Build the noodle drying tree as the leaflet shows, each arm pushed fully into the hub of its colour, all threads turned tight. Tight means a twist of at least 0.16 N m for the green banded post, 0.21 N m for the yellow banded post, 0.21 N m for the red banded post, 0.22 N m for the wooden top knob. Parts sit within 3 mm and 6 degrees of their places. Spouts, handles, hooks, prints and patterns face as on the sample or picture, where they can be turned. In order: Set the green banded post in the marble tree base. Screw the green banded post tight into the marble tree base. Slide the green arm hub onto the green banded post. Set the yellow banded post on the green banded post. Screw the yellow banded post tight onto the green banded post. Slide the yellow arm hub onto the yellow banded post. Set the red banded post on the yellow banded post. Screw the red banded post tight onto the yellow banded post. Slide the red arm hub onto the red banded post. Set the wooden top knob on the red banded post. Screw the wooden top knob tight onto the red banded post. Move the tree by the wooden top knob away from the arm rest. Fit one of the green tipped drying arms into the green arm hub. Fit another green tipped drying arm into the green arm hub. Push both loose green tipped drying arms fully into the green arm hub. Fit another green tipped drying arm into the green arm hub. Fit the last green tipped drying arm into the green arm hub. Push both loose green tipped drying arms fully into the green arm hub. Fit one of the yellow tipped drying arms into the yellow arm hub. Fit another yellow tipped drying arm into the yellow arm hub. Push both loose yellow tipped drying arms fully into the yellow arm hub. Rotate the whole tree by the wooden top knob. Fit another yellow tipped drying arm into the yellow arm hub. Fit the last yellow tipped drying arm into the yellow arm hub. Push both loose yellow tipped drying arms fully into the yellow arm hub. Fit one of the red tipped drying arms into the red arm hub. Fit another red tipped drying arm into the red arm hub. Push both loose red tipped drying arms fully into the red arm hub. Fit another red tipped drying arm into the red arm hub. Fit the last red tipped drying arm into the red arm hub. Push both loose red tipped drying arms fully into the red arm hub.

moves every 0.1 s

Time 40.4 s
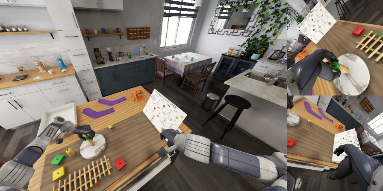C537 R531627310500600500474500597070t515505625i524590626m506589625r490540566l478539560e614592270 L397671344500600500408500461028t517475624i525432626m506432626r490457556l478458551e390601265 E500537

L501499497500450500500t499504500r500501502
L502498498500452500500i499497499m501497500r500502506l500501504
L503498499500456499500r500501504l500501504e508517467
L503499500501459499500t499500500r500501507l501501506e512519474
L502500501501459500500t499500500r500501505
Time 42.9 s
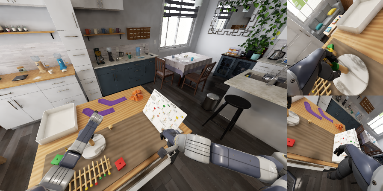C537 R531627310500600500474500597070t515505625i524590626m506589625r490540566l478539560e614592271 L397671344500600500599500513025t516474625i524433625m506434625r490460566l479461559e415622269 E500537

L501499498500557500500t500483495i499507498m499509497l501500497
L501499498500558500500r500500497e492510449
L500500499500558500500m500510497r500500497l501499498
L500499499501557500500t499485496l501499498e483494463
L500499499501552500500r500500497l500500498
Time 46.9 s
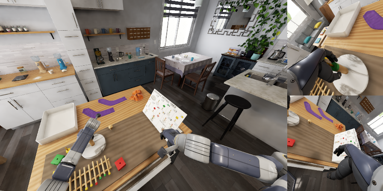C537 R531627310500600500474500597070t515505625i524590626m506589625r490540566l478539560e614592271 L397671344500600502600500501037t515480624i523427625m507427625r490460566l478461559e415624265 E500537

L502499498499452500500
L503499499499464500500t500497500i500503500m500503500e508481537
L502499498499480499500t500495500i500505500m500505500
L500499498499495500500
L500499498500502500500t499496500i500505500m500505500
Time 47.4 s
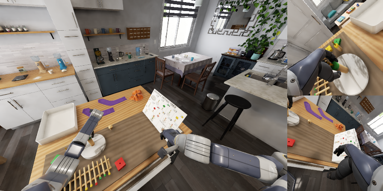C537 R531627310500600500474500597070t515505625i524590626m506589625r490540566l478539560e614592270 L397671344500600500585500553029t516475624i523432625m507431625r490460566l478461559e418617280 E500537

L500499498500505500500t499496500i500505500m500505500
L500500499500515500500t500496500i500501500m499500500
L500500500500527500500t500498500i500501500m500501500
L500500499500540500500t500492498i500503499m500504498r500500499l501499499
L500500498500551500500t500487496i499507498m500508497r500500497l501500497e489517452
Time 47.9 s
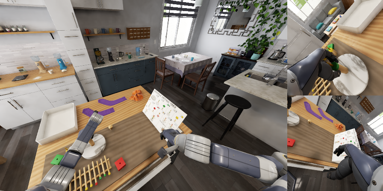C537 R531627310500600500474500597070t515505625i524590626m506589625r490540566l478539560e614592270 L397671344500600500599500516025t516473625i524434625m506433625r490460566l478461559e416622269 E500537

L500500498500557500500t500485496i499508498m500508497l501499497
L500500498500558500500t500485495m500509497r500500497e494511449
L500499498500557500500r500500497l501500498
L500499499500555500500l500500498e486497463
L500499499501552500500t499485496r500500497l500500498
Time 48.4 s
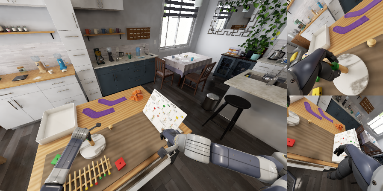C536 R531627310500600500474500597070t515505625i524590626m506589625r490540566l478539560e614592271 L398672344500600499569499427022t516472624i524435625m507434625r490460562l479460556e411627244 E500537

L500499499501549500500e467479483
L500499499500546500500r500499497l500499498
L499500498500543500500
L499500499500542499500
L499500499500542499500r499499498l500499498
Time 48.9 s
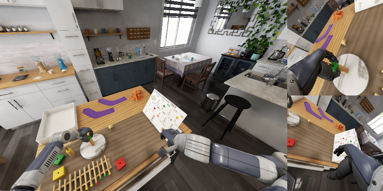C536 R531627310500600500474500597070t515505625i524590626m506589625r490540566l478539560e614592271 L398672344500600500479500402022t516472624i524436625m507434625r490459558l479459553e394613242 E500537

L499499499500543500500
L499500500500545500500
L499500500499550500500r500499499
L499499500500554500500
L500499500500548499500
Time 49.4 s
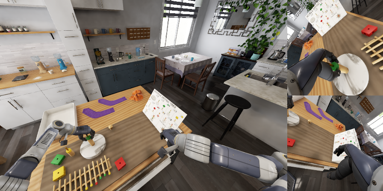C536 R531627310500600500474500597070t515505625i524590626m506589625r490540566l478539560e614592271 L397672344499600501411500455022t516472624i524436625m507434625r490458556l478458551e390604263 E500537

L500498501500536499500
L501498501500521500500
L501498500
Lt497485496r500499500
hold
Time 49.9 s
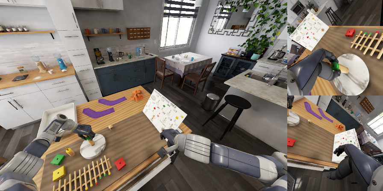C536 R531627310500600500474500597070t515505625i524590626m506589625r490540566l478539560e614592271 L397672344500600501401500489022t517472624i524435625m507434625r490458556l478459551e394599275 E500537

Lt497488497i499506499m499506498
L501499500499499500500t499495499i500502499m500503499
L501499500499496500500t500501500i500499500m500499500r500501500e498497500
L501499501500486500500t501502500i500498500m500498500
L501499500500473500500t500503500i500497500m500497500
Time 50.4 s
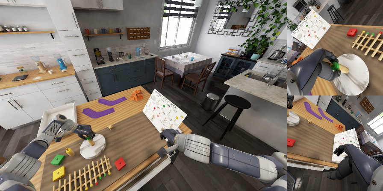C537 R531627310500600500474500597070t515505625i524590626m506589625r490540566l478539560e614592271 L397672344500600501402500479026t517474624i524433626m507433625r490458556l478459551e392599272 E500537

L501499498499460500500t500504500i500496500m500496500
L501500497500451500500t499505500i500494500m500495500r500500503l501502502e495521447
L501499498501451500500t499503500r500501504l501502505
L502498499501455499500t499502500r500503505l501502505
L502498500500457499500t499500500r500501506l500501503
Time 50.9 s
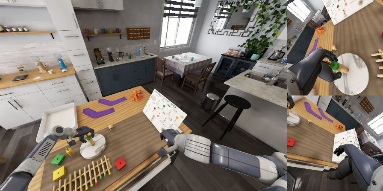C536 R531627310500600500474500597070t515505625i524590626m506589625r490540566l478539560e614592271 L397672344500600500450500413037t516479624i524427626m507427625r490459560l479461555e391610247 E500537

L502499500500459500500l500500502
L502499500500460500500t499500500r500499503l500500502
L501499500500459500500r500500502
L500499500500457500500l500500502
L499499499500454500500
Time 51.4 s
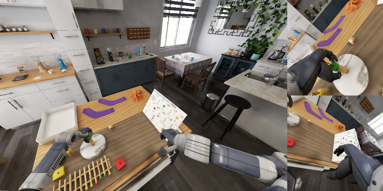C536 R531627310500600500474500597070t515505625i524590626m506589625r490540566l478539560e614592271 L398672344501600500526500403037t515479624i524427626m507427625r490460565l479461558e401620240 E500537

L500500499500450501500e532522519
L500500498499445501500
L499500498499442500500e515502543
L499501498499441500500
L499500499499441501500e507487557
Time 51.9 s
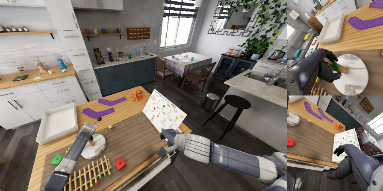C536 R531627310500600500474500597070t515505625i524590626m506589625r490540566l478539560e614592271 L397672344501600501596499472037t515479624i524427626m507427625r490460566l478461559e413626257 E500537

L500500499499441500500
L501499498499448500500
L503499498499459500500t500499500i499502500m500501500
L502498498499475500500t500495500i499506500m500505500
hold
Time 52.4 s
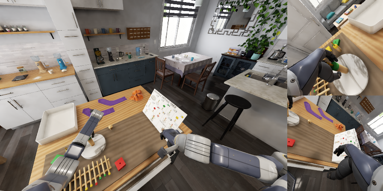C537 R531627310500600500474500597070t515505625i524590626m506589625r490540566l478539560e614592270 L397671344500600501585500553034t515478624i524429626m507428625r490460566l478461559e418618279 E500537

L500499498500501500500t500495500i500506500m500505500
L499499498500504500500t500496500i500506500m500505500
L500500499500511500500t500496500i500501500m500505500
L500500499500523500500t500501500m500505500e491507482
L500500499500537500500t500495499i500504499m500502499
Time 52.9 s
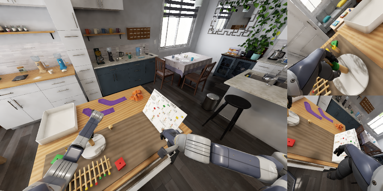C537 R531627310500600500474500597070t515505625i524590626m506589625r490540566l478539560e614592271 L397671344500600500591500542025t516474625i524434626m507434626r490460566l478461559e417620275 E500537

L500500499500549500500t500489497i499507498m500505497r500500498l501500498
L501500499500556500500t500483496i499509498m500506497r500500497e490515449
L501500499500558500500t500486496i499506498m500505498l501499497
L501500499500558500500t500485496i499507498m499506498r500500497e492506452
L500500499500557500500t500484496i499508498r500500497l501500498
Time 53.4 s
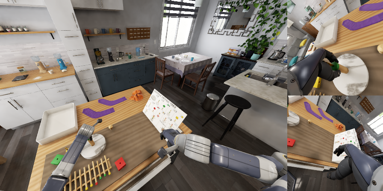C536 R531627310500600500474500597070t515505625i524590626m506589625r490540566l478539560e614592271 L397672344500600500580500439023t516473624i524435625m506434625r490460562l479460556e412627249 E500537

L500500499500554500500m500507497l500500498e477489470
L500499499501549500500r500500497l500500498
L500500499500545500500l500500498
L500500499500543500500
L499500499500541500500r499499498l500499498
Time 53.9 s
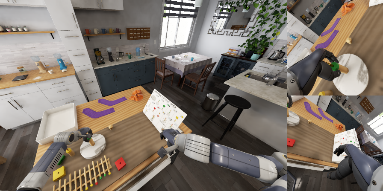C536 R531627310500600500474500597070t515505625i524590626m506589625r490540566l478539560e614592271 L398672344500600500508500400023t515473624i524436625m506434625r491460559l479460553e396616240 E500537

L499500499500540500500
L499500499500541499500
L499500499500542499500r500499499l500499499
L500500499500546500500
L500500500500552500500
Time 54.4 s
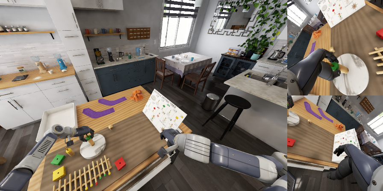C536 R531627310500600500474500597070t515505625i524590626m506589625r490540566l478539560e614592271 L397672344499600500429500430023t516472624i524436626m506434625r490459557l478459551e389606254 E500537

L500500500500552499500r500499499e506475561
L501499500500543499500
L501499500500529500500
L501499500500514500500
hold
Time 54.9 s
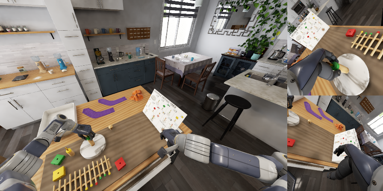C537 R531627310500600500474500597070t515505625i524590626m506589625r490540566l478539560e614592271 L397672344500600501401500488023t517472625i524435626m507434625r490458556l478458551e393598276 E500537

hold
hold
L501499500499499500500t499492498i499505499m500504499
L501499500499496500500t500499500i500501500m500501500
L501499500500486500500t500501500i500499500m500499500
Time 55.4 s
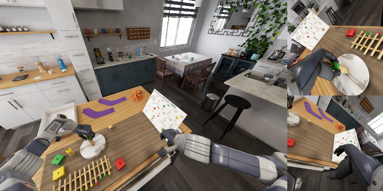C536 R531627310500600500474500597070t515505625i524590626m506589625r490540566l478539560e614592271 L397672344500600500401500487023t517472625i524435626m507434625r490458556l478458551e393598276 E500537

L501500499500474500500t500503500i500497500m500497500
L501501498499461500500t500503500i499497500m500496500e490517453
L501500497499452500500t499506500i499493500m500494500r500501502l500501501
L502499497500449500500i500495500m500496500r500501504l500501503
L503498499501451500500t499503500i500497499l500501503
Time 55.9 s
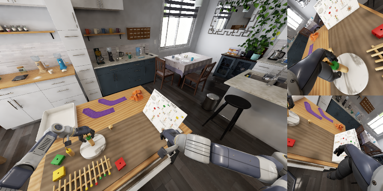C537 R531627310500600500474500597070t515505625i524590626m506589625r490540566l478539560e615592271 L397672343500600499429499429034t517478625i524428626m507428625r490458557l478459551e390607251 E500537

L503498500501454500500r500501506l501501505e513520469
L502499501501457500500t499500500r500501505l500500503
L502499501500458500500r500501505l500500503
L501499500500457500500r500500502l500500502
L500499499501456500500r500500502
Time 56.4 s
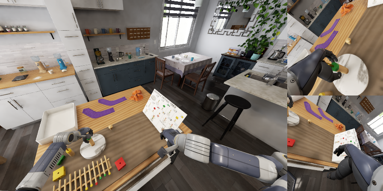C536 R531627310500600500474500597070t515505625i524590626m506589625r490540566l478539560e614592271 L398672344500600500506500400038t516480625i524427625m507427625r490460565l478460557e399619240 E500537

L499499499500452500500
L500500498499449500500l500500501
L500500498499455501500e518509526
L499501498499464501500t500496500i500502500m500503500l501501501
L499500499500479501500t500494500i500504500m500505500l501501501
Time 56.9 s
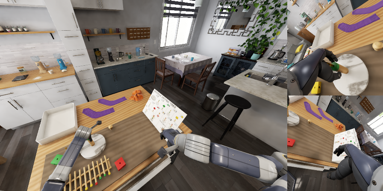C537 R531627310500600500474500597070t515505625i524590626m506589625r490540566l478539560e614592271 L397671344500600501582500443037t515479625i524427625m507428625r490460566l478460559e412627249 E500537

L500500499500494500500t500494500i500504500m500505500
Lt499494500i500504500m500505500
L500500498499502500500t499499499i500504500m500505500
L500500498500503500500i500504500m500505500
L500500498500503500500i500504500m500500499
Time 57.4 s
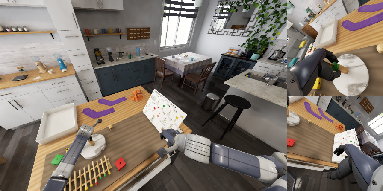C536 R531627310500600500474500597070t515505625i524590626m506589625r490540566l478539560e614592271 L397672344500600501584500446026t515475624i524434625m507434626r490460566l479461560e413627250 E500537

L500500499500512500500i500504500
L501500499500524500500t500496500i500501500m499504499e493498485
L501499498500536500500t502483496i499506498m499510497r500500498l500500498
L500499498500546500500t503473491i498511496m499515495r500500497e476487479
L500499499500544500500t503468487i497516494m499518492l501500497
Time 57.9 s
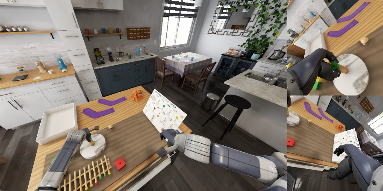C537 R531627310500600500474500597070t515505625i524590626m506589625r490540566l478539560e614592271 L397672344500600500546500411022t516472624i524436625m506435625r490460565l479461558e407625241 E500537

L499499499501535500500r500500497
L499498499501521500500t501469487i498516494m500518492r500500497l501499497
Lr500500497
Lr500500497l500500498
L500498499500500500500t499470488i497514495m499516493r500500497l500500498
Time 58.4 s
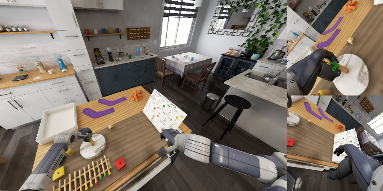C537 R531627310500600500474500597070t515505625i524590626m506589625r490540566l478539560e614592271 L397672344500600500513501401021t518472624i525436625m506436625r491460560l479460554e400619239 E500537

Lt498479493i498510497m499512496
L500499499500499500500t499491498i499504499m500505498r500499500l500499500
L500499499500498500500t501501500i501500500m501500500r500500502l500500501
L500499499500496500500t501502500i500498500m501498500
L500499499500493500500t500502500i500497500m500497500
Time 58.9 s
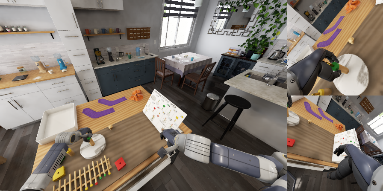C537 R531627310500600500474500597070t515505625i524590626m506589625r490540566l478539560e614592271 L397672344500600500517500401025t518475624i525435625m506434626r491460560l479460554e401620239 E500537

L500499499500486500500t500503500i500496500m500496500
L501499499500477500500t499507500i500492500m500493500r500500502l500500502e516511506
L502500499500465499500t498506500i499494500r500499503
L501499500500455500500t498503500r499499504
L501499499500457501500l500500502e516508526
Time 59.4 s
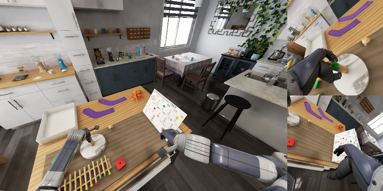C536 R531627310500600500474500597070t515505625i524590626m506589625r490540566l478539560e614592271 L397672344501600500564500424039t516481624i524427625m506426626r491460563l479460556e411627245 E500537

L501500499500466501500t499496500i500502500m500503499r500500503l500501504
L499499499500480500500t499494500i500504500m500506499
L499499499500494500500i500504500m500505500r500500501
L500500499500501500500t500496500i500504500m500504500
L501500498500502500500t500496500i500504500m500504500
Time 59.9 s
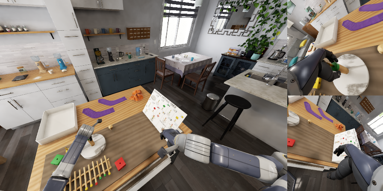C537 R531627310500600500474500597070t515505625i524590626m506589625r490540566l478539560e614592271 L397672344500600500585500448030t515476624i524431625m506431625r490460566l478461560e413627250 E500537

L500499498500502500500t500501500i500504500m500505500
L500499499500503500500i500504500m500505500
L501500500500512500500i500505500m500499500
L501500499500524500500t500496499i499501500m500502499e494498484
L501500498500537500500t501483496i499506498m500508497r500500498l501499498
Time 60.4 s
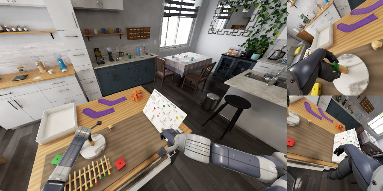C537 R531627310500600500474500597070t515505625i524590626m506589625r490540566l478539560e614592271 L397672344500600500577500436027t515476624i524436625m506434626r490460566l478461560e412627246 E500537

L500499498500547500500t503471491i498512496m499514495r500500497e477487478
L500499499501544500500t503467488i498516494m499516493l501500497
L500499499501534500500t502469488m499516493r500500497l501500497
L500498499501520500500t501468488i497517494m500517493r500500497
L499498500500508499500r500500497l500500498
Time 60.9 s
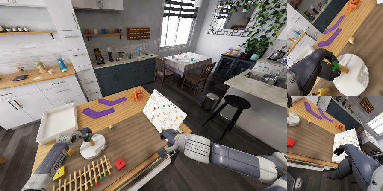C536 R531627310500600500474500597070t515505625i524590626m506589625r490540566l478539560e614592271 L398672344500600501515501401021t516472624i524436625m505436625r490460562l479461556e401620240 E500537

Lt501470489i497516495r500500497l500500498
Lt501469488i498515495m500516493l500500498
Lt500472490i498514495m500514494r500500498
L500499499501499500500t500488497i499506498m500506498r500499500
L500499499500497500500t500501500i500499500m500499500r500500501l500500501
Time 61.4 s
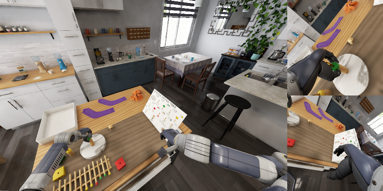C536 R531627310500600500474500597070t515505625i524590626m506589625r490540566l478539560e614592271 L397672344500600501514500401022t516473624i524437625m506436626r490460559l479460553e400620240 E500537

L500499499500496500500t500502500i500498500m500498500
L500499499500494500500t500503500i500497500m500497500e502502501
L500499499500486500500t500503500i499496500m500497500
L501500499500476500500t499507500i499492500m500492500r500500502l500500502
L502500499500465500500t499505500r500499503l501501502
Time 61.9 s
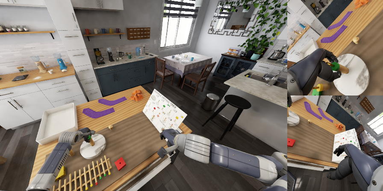C536 R531627310500600500474500597070t515505625i524590626m506589625r490540566l478539560e614592271 L397672344501600500531500405030t516477625i524432625m506432626r490460560l479460554e406624241 E500537

L501499499500455501500t499503500i500496500r500499503l501501503e523514521
L501499499500457501500t499500500r500500503
L501499499500466501500t499495500i501503500m501503500r500500503l500500503
L500499499500480500500t500493500i500505500m501506500
L499499499500494500500t500494500i500505500
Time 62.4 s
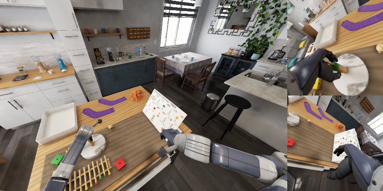C537 R531627310500600500474500597070t515505625i524590626m506589625r490540566l478539560e614592271 L397672344500600501585500448034t515477625i524429625m506429626r491459565l479461559e413628250 E500537

L499499498500501500500t500495500i500505500m500506500
L500500498500503500500t500498500i500505500m500506500
L501500499t499500500i500505500m500506500
L501500500500503500500i500505500m500501500
L501500499500512500500t500489497i499504498m499506497e496498492
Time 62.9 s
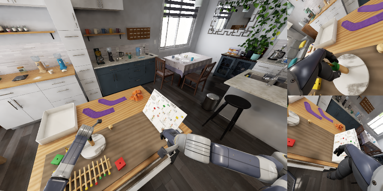C536 R531626310500600500474500597070t515505625i524590626m506589625r490540566l478539560e614592271 L397672344500600500584500445026t515476625i524435626m507435626r491459566l479461559e413628250 E500537

L501500499500524500500t502475493i499509497m499511495r499500497l500499498
L501499499500537500500t504465486i498515494m499517492l501500497
L501499499500547500500l501500497e477488479
L500499499501544500500t501467487i497516495m500517493r500500497l501499497
L500498499501535500500t498468487i497516494l501500497
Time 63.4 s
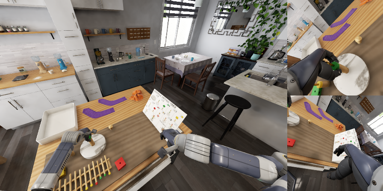C536 R531627310500600500474500597070t515505625i524590626m506589625r490540566l478539560e614592271 L397672344500600500531500405020t522471624i524435625m505437625r490459562l479461556e405623241 E500537

L501498500500521500500t495468487i497517494m500515493r500500497l500500498
Lt492469487i498518494r500499497l500500498
hold
Lt490468486r500499497l500499498
Lt492472489i498515495m501511494
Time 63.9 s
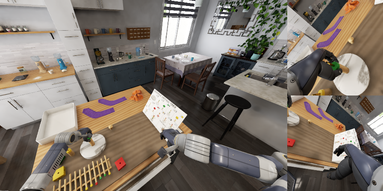C536 R531627310500600500474500597070t515505625i524590626m506589625r490540566l478539560e614592271 L397672344500600500514500401019t523471624i524436625m504438625r490458558l479460553e401620240 E500537

Lt495488497i499506498m501505498r500500499l501500500
L502499499500499499500t500501500i499500500m500499500r500500502l500501501
L502499499500496499500t500502500i500498500m500498500
L502499499500494500500t500503500i500497500m500497500r500500501l500500501
L501499499500486501500t500503500i500496500m500497500
